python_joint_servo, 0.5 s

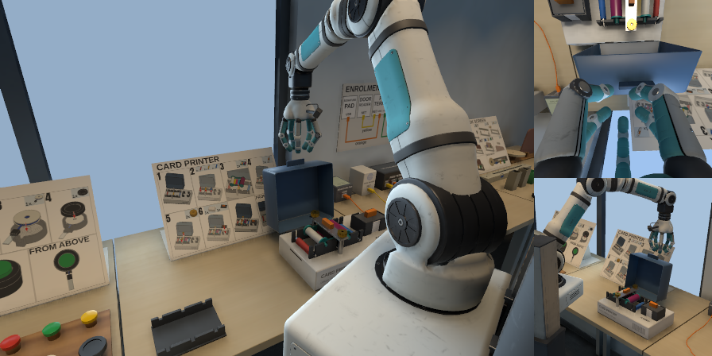R joints 32 29 81 -1 74 -48, 555 -313 301, -5 2 -100, 96 27 -5, 45, tips 0 -35 147, 27 -9 147, 16 23 147, -16 23 147, -27 -8 147. Torso joints 676. Base. Camera -18 434 567, 64 -67 -37, -72 -69 1
arm.servo_j([0.560, 0.505, 1.409, -0.009, 1.284, -0.833])
arm.gripper.move(0.045)
arm.move_thumb(0.000, -0.035, 0.147)
arm.move_index(0.027, -0.009, 0.147)
arm.move_middle(0.016, 0.023, 0.147)
arm.move_ring(-0.016, 0.023, 0.147)
arm.move_little(-0.027, -0.008, 0.147)
torso.move(0.676)
base.move(0.000, 0.000, 0.000)

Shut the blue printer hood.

arm.servo_j([0.504, 0.676, 1.270, -0.016, 1.278, -0.804])
arm.gripper.move(0.032)
arm.move_thumb(0.000, -0.025, 0.145)
arm.move_index(0.022, -0.007, 0.146)
arm.move_middle(0.014, 0.018, 0.145)
arm.move_ring(-0.014, 0.018, 0.145)
arm.move_little(-0.022, -0.007, 0.145)
